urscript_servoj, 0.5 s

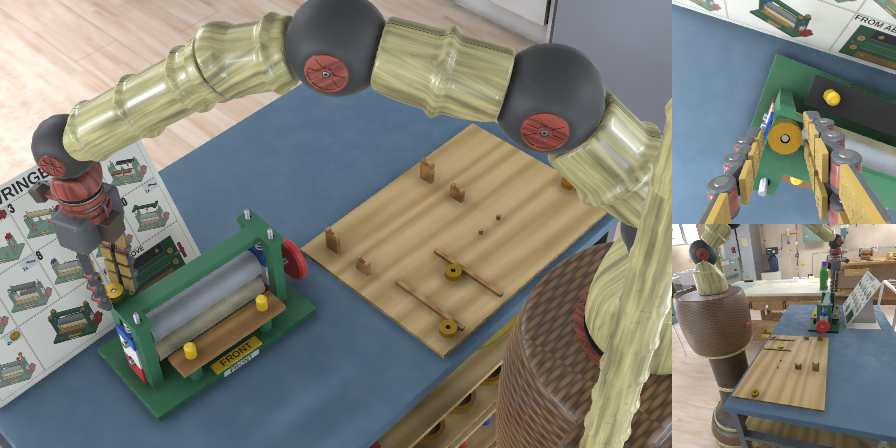R joints -33 47 22 55 0 56 -167, 669 408 1054, 0 -1 -100, 34 -94 1, 36. Torso joints 407. Base. Camera -245 782 2110, 52 -47 -71, -70 -71 -4
servoj([-0.5697, 0.8125, 0.3844, 0.9686, -0.0073, 0.9787, -2.9163])
rq_move(186)
set_torso([0.407])
set_base([0.000, 0.000, 0.0000])

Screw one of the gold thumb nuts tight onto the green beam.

servoj([-0.5691, 0.8146, 0.3833, 0.9670, -0.0069, 0.9818, -2.8644])
rq_move(219)
set_base([0.000, 0.000, 0.0001])
